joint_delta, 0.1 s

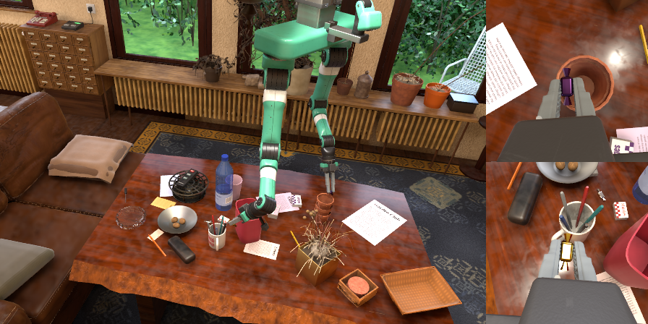R joints 48 16 57 147 95 -51, 70 -474 237, -62 -12 -77, -13 99 -4, 14. L joints -36 -24 97 -5 -41 8, 208 67 207, 46 -26 -85, -51 -86 -1, 14. Torso joints 471. Base. Camera 908 -1296 1417, -56 58 -59, 69 72 5

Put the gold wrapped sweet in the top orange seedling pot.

R500500500500500500498 L445516483498491517498
